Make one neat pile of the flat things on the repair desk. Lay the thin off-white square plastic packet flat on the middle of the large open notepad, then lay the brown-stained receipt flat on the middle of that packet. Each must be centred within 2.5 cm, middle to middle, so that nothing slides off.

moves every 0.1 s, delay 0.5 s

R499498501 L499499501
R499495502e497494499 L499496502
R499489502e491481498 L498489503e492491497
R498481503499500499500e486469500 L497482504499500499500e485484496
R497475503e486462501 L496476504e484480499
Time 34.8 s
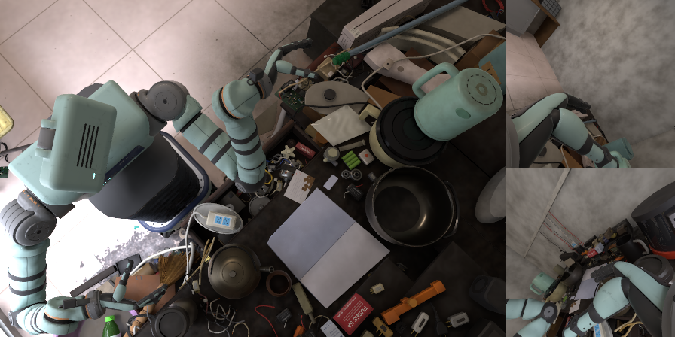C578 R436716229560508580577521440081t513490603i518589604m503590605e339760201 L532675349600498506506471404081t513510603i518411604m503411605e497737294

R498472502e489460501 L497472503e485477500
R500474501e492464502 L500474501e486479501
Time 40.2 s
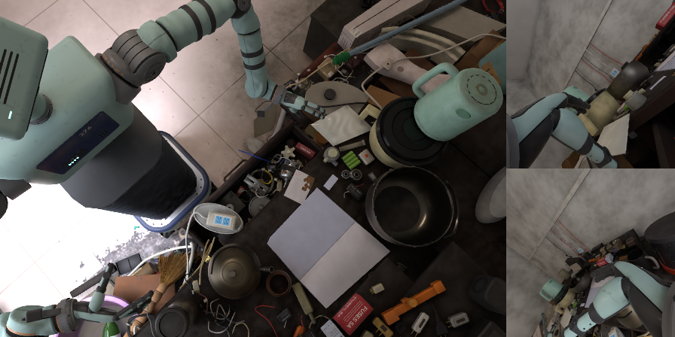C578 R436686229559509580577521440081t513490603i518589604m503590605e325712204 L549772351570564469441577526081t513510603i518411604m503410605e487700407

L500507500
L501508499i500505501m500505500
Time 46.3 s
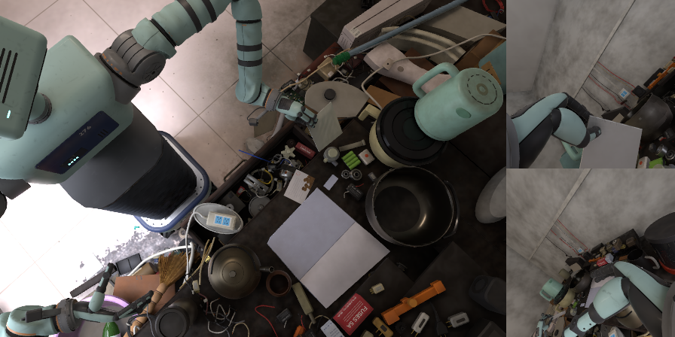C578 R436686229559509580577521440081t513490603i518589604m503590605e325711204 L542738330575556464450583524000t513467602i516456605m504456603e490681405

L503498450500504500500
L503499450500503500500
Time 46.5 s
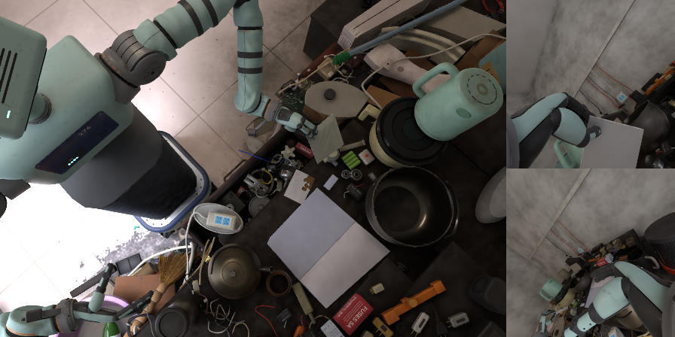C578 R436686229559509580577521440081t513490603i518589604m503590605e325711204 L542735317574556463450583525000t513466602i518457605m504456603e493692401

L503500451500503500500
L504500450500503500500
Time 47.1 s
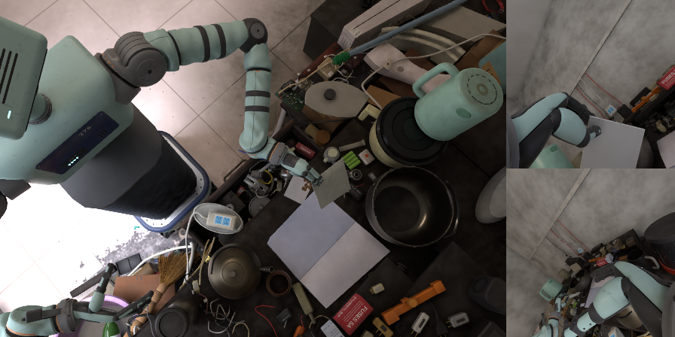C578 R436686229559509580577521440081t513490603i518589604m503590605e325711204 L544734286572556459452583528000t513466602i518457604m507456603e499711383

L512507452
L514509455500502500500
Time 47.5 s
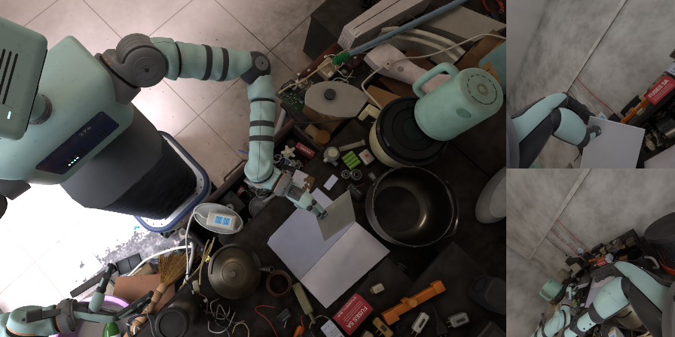C578 R436686229559509580577521440081t513490603i518589604m503590605e325711204 L547735264571555456453583530000t513466602i518457604m507456603e501719364

L513509477
L508507486
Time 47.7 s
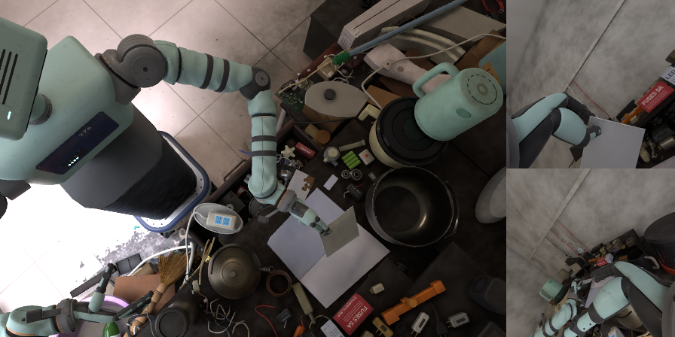C578 R436686229559509580577521440081t513490603i518589604m503590605e325711204 L549736253570555454454584530000t513466602i518457604m507456603e500721354

L495510500501500501500
L482513512e501508513
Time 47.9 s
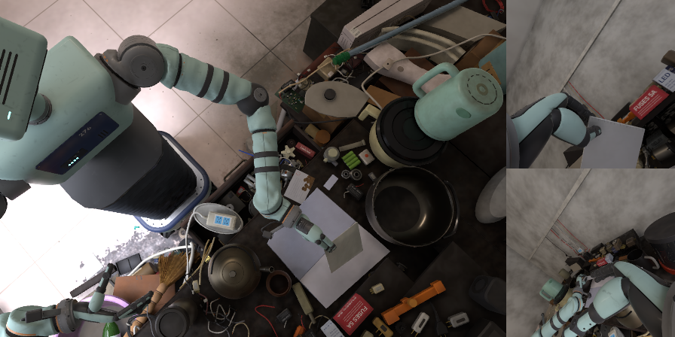C578 R436686229559509580577521440081t513490603i518589604m503590605e325711204 L553739240569555453454584531000t513466602i518457604m506456603e498723338

L477516518501500501500t502484493i499516491m498509495
R500498502 L476520518501500501500
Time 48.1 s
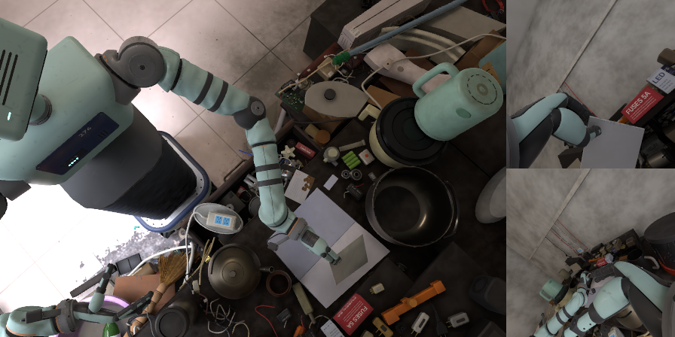C578 R436686228559508580577521440081t513490603i518589604m503590605e325711204 L556742233569555453454584531000t513466602i518457604m506456603e496722331

L477524516501500501500t503480491i499518490
L479526515501500502500t504476488i499520488
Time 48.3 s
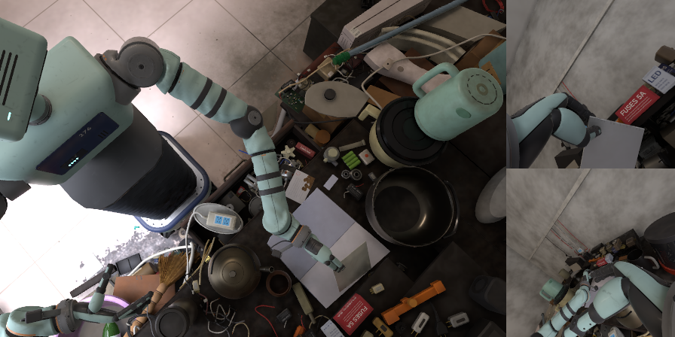C578 R436686228559508580577521440081t513490603i518589604m503590605e325711204 L558743231569555453454583531000t513466602i518457604m506456603e495722328

L482528513t503478489i499518490m501506496
L484528511500500501500t502484493i499513493m501504497
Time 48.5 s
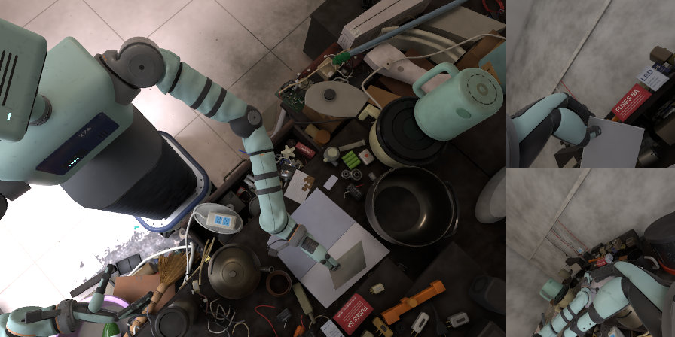C578 R435686228559508580577521440081t513490603i518589604m503590605e325711204 L552747234568556454454583532000t513466602i518457604m506456603e495725334

L487527510501500501500i499512494
L490526508501500502500t503482493i498511495m499506497
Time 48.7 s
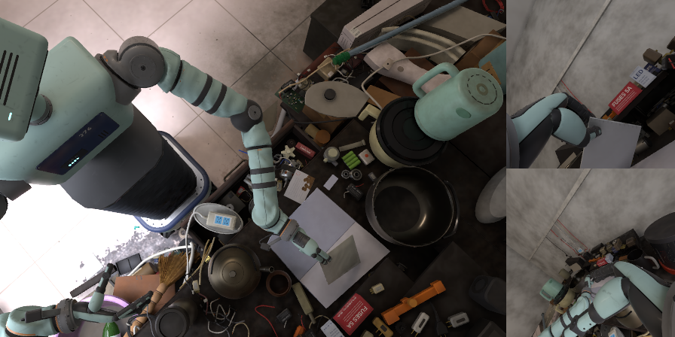C578 R435686229559508580577521440081t513490603i518589604m503590605e325711204 L548751237568557454453582532000t513467603i517457604m504457603e495727336

L492523505i498510495
L494519504t504477490i497511494m500507497
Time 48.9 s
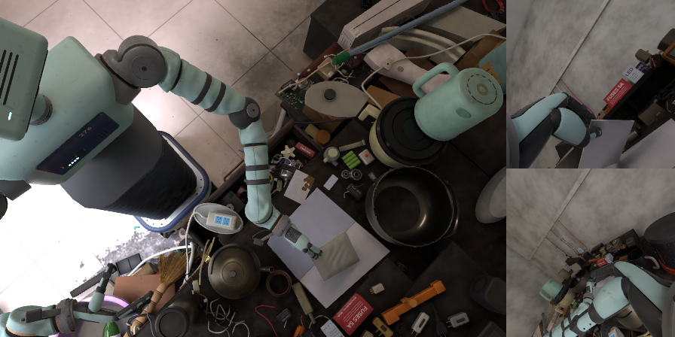C578 R436686229559508580577521440081t513490603i518589604m503590605e325711204 L543759241567559454452581533000t513468603i517458604m503457603e492732340

L497513503501499501500t504473487m501508496
L498508502t505470484i495513492m501510495e499500496
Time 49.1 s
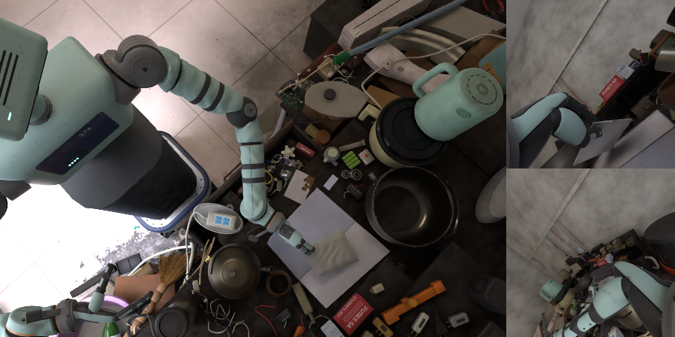C578 R436686229559508580577521440081t513490603i518589604m503590605e325711204 L540764242567559454451581533000t513469603i518459604m504456603e491734341

L499504502501500502500t504471485i496515492
Li496516491
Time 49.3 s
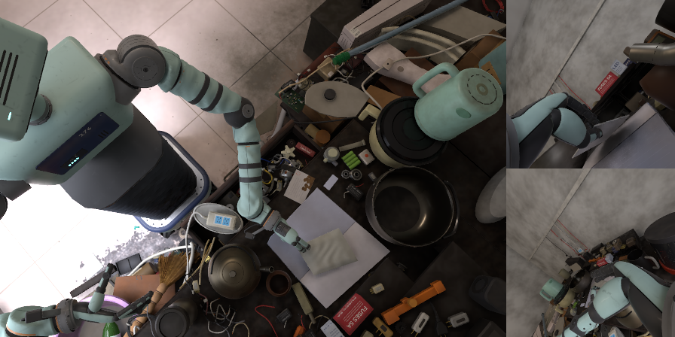C578 R436686229559508580577521440081t513490603i518589604m503590605e325711204 L538770244566560455451580534000t513470604i519459604m504456603e489736341

Li497517490
hold
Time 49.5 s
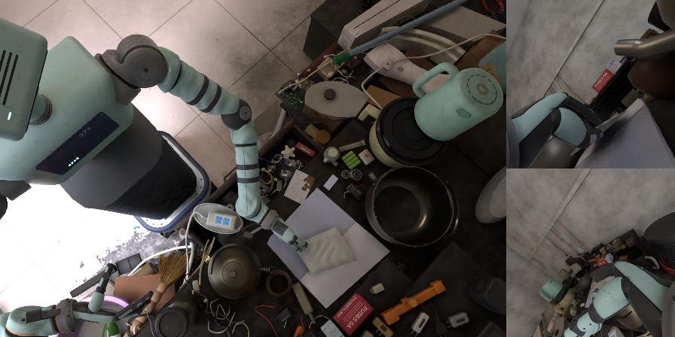C578 R435686229559508580577521440081t513490603i518589604m503590605e325711204 L537775245566560455451580534002t513471604i521459604m503455603e487738340

hold
L502499505
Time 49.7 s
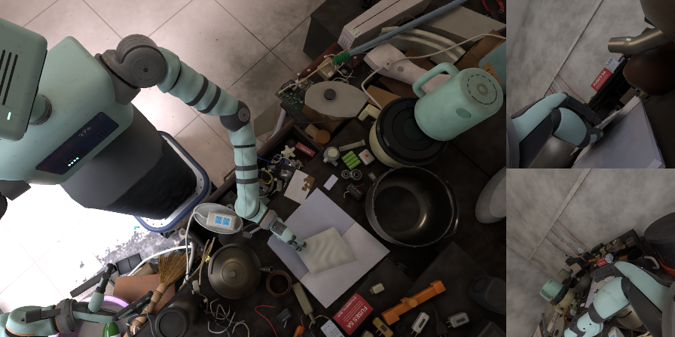C578 R435686229559508580577521440081t513490603i518589604m503590605e325711204 L536776245567559455451581533002t513470604i519458604m502454603e487738340

L503498509
L503499512
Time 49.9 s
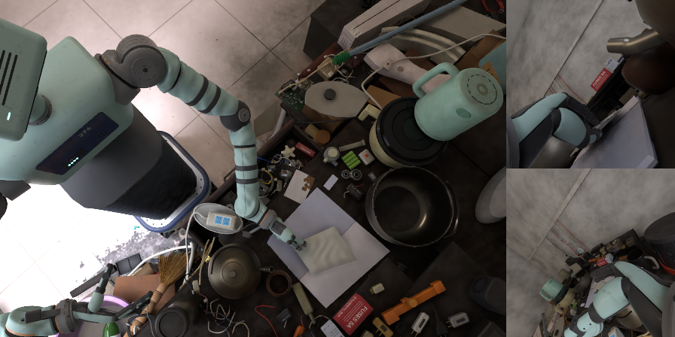C578 R435686229559508580577521440081t513490603i518589604m503590605e325711204 L536776245567559455451581534002t512470604i518458604m501454603e487738340

L503501514
L503502513
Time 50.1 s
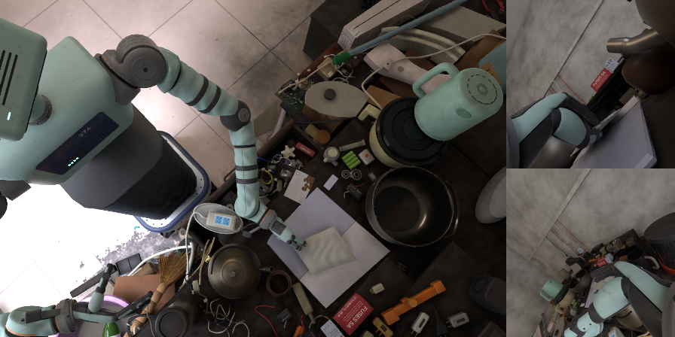C578 R435686229559508580577521440081t513490603i518589604m503590605e325711204 L536776245567559455451581534002t512470604i518458604m501454603e487738340

L503502510
L503502506
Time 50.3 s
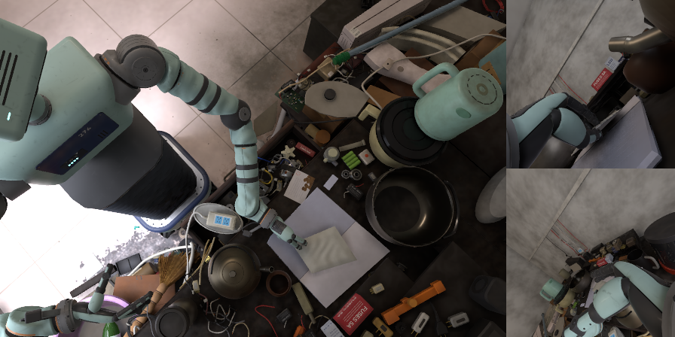C578 R435686228559508580577521440081t513490603i518589604m503590605e325711204 L537776246567559455451581534002t511470603i518458604m501454603e488738342

Lt508471485m503512494
hold
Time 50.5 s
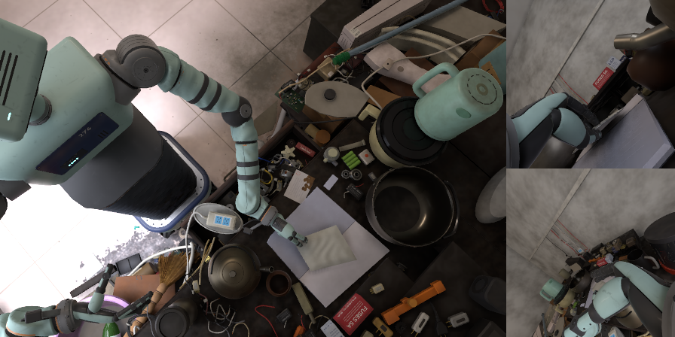C578 R435686228559508580577521440081t513490603i518589604m503590605e325711204 L537776248567559455451581534002t510470603i518458604m501454604e488738343

hold
L502499501503499505500t503485495i498509496m501506498
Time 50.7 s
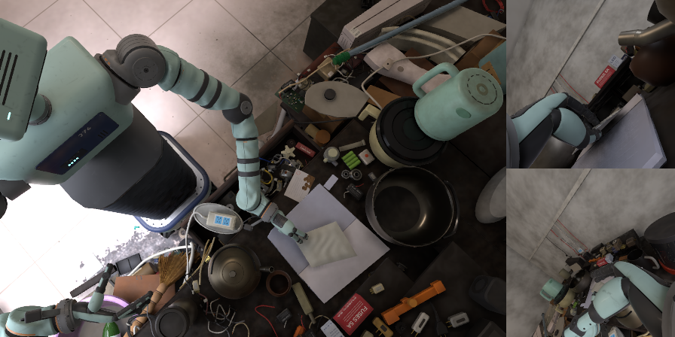C578 R435686229559508580577521440081t513490603i518589604m503590605e325711204 L538776251567559454452581534002t511470603i518458604m501454604e489738346

L502497501504499507500t499500500i500501500m499500500
L502495501506499509500t499501500i500499500m499499500
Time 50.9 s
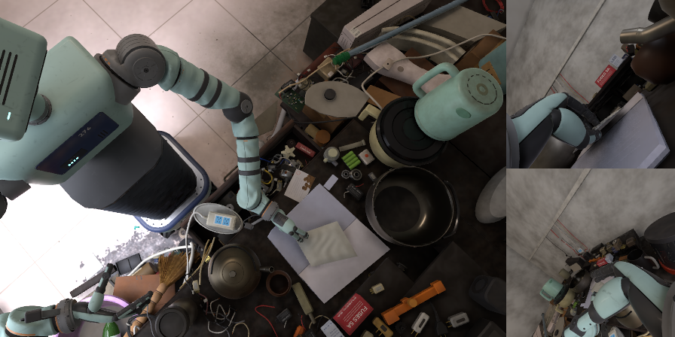C578 R435686229559508580577521440081t513490603i518589604m503590605e325711204 L538776251566559454452581534002t511470603i518458604m502454604e489738346

L502492500506500510500t500500499i501498500m499498500
L502491499506500509500t500500499i501498500m499497500
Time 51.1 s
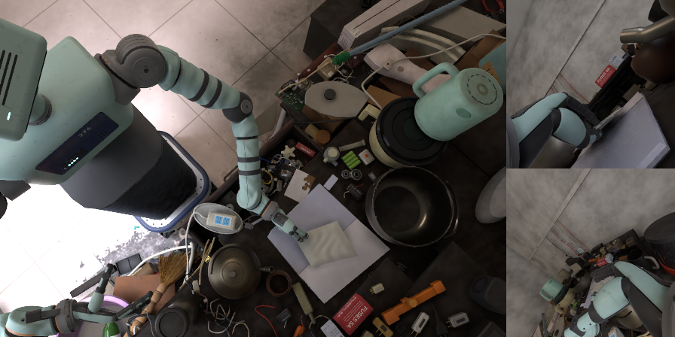C578 R435686229559508580577521440081t513490603i518589604m503590605e325711204 L538776251567559454451581534002t512470603i518457604m503454603e489738346

L503491498506500508500t500501499i501498500m499497500
L502492498505500507500t501507500i500488500m500491501
